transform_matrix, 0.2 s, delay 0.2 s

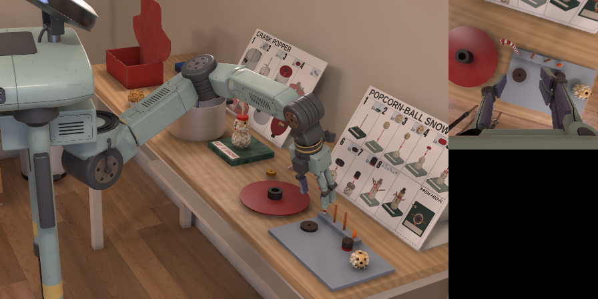R 733 -180 118, 29 15 -94, 44 -90 -1, 63. Base. Camera 25 -1491 914, 30 85 -42, 95 -32 4
matrix: 0.850 0.437 0.294 0.733 0.409 -0.899 0.154 -0.180 0.332 -0.010 -0.943 0.118; gripper: 0.063
base: 0.000 0.000 0.000

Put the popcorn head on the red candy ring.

matrix: 0.825 0.433 0.364 0.747 0.396 -0.901 0.175 -0.281 0.404 0.000 -0.915 0.104
